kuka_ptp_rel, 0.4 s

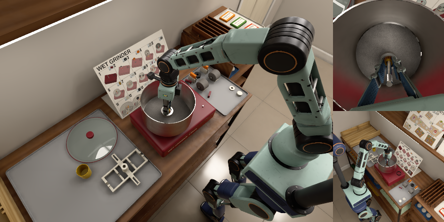R joints -34 35 -19 99 14 49 -22, 503 175 163, -1 -1 -100, 52 -85 0, 23. Torso joints 398. Base. Camera 158 552 926, 37 -40 -84, -69 -72 4

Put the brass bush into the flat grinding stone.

PTP_REL {A1 -0.27, A2 0.15, A3 -0.20, A4 -0.27, A5 -0.32, A6 0.32, A7 0.40}
GRIP(36.8)
